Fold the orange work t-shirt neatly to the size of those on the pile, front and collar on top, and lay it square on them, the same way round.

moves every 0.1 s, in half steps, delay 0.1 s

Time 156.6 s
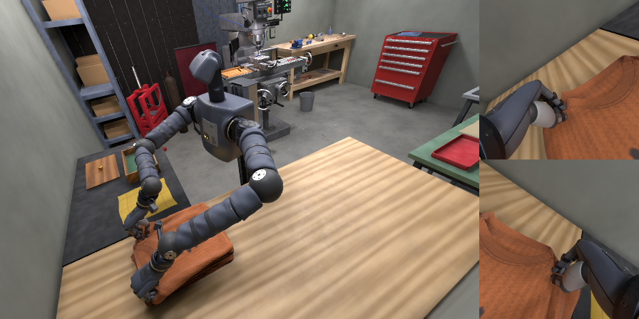C537 R387680376503599488413497451000t516531624i521546624m504548624r487548622l473549609e373634468 L413680329491599509587504549002t515467626i521449626m504450626r487452621l472450609e510605358

Lt504462484i498517492m500507495
Rt505540479m499490495 Lt506454475i497522488m501509493
Rm498490495 Li497523488m501510494
Rt505541479
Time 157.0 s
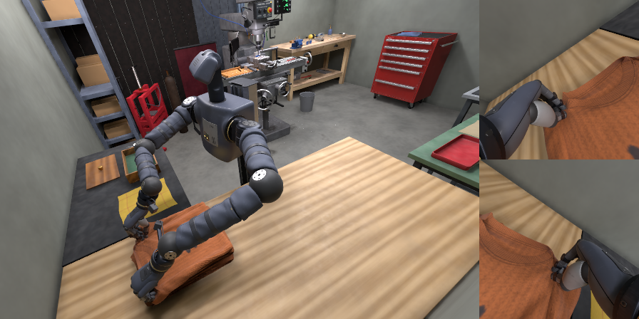C537 R387681376503599488413497451000t516533624i521547624m507547624r487548622l473549609e373634468 L413680329491599509587503549000t516462625i521449626m506450625r488452621l472451609e511605358

Rm498489494 L500502500
Rt505541478 Lt505458476i497525488m502510495
R500508500 Lm503510495
Li497526487
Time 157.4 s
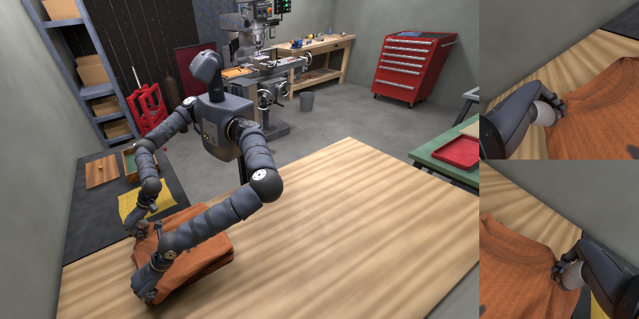C537 R387681376503599488413497451000t516534624i521547625m505546624r487547622l473549609e373634468 L413679329491599509587503549000t515459624i522448626m502451625r488453621l472451609e511605358

Lt506460476m503512494
hold
R500506500
Lm498515492
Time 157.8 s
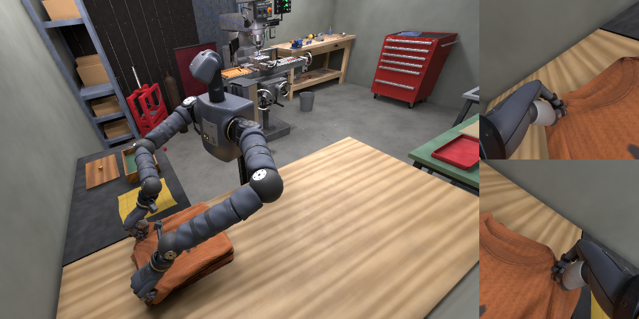C537 R387681376503599488413497451000t516534624i521547625m505546624r487547622l473549609e373634468 L413679329491599509587503549000t519458624i521447626m509448627r488453621l472451609e511605358

hold
hold
R500508500 Li497528486
hold
Lt503462477
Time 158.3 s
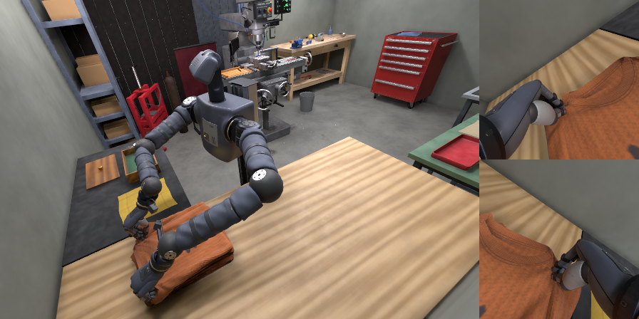C537 R387681376503599488413497451000t516534624i521547625m505546624r487547622l473549609e373634468 L413679329491599509587504549000t518455623i522446627m503453625r488453621l472451609e511605358

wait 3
R503498503 L503496500
R504490504 L506490500500500497500
R505484503e496484498 L506486500
R505478503e495476497 L504484502
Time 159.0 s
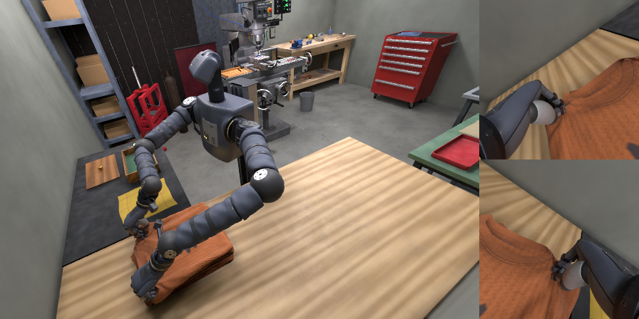C537 R387679376503599488413497451000t516534624i521547625m505546624r487547622l473549609e373634468 L414678329492599509587502549000t518454623i522445627m503453625r488453621l472451609e511605358

R507478505e495476497 L507482505500498500500
R508482506e494480500 L508482506
R510482505e497482497 L510482505
R510482505 L510482505
